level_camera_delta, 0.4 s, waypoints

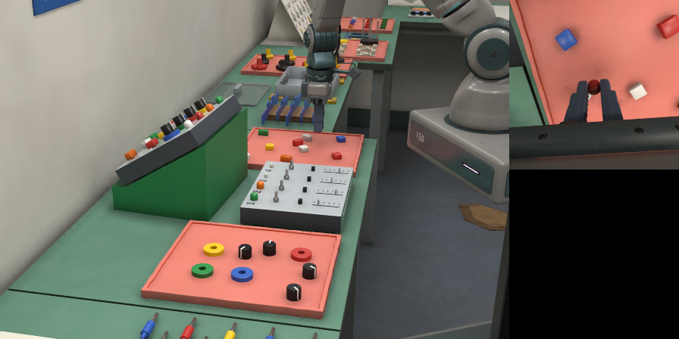R 162 580 1751, 0 100 0, -22 0 -98, 14. Base. Camera 1420, 0 37 93, 100 0 0

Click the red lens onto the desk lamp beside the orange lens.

R428485345500500501486 B500500500
